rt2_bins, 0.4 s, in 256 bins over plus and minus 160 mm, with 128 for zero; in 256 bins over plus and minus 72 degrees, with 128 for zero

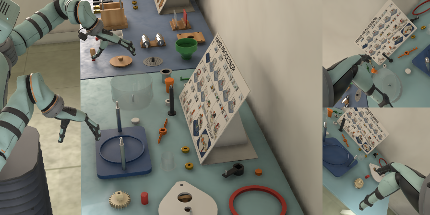R 370 -320 239, 0 0 -100, 100 0 0, 81, tips 13 -10 103, 18 89 104, 3 89 105. L 504 130 238, 0 0 -100, -100 0 0, 81, tips 11 30 90, 18 -111 90, 3 -110 92. Base. Camera 444 -1502 1082, 11 83 -55, 99 -16 -4

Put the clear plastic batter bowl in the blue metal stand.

0 128 128 128 128 128 128 0 128 128 128 128 128 128 128 128 128 135 137 114 128 128 118 0 129 119 135 128 140 136 128 139 136 128 128 128
